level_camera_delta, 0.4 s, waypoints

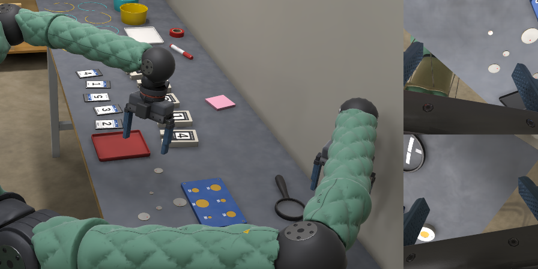R 398 837 1163, 0 100 0, 86 0 -52, 110. L -72 845 1345, -9 99 -14, 86 0 -51, 110. Camera 984, 5 52 86, 100 -9 0

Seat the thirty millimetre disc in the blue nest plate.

R500500500500500500500 L521544366492500504500
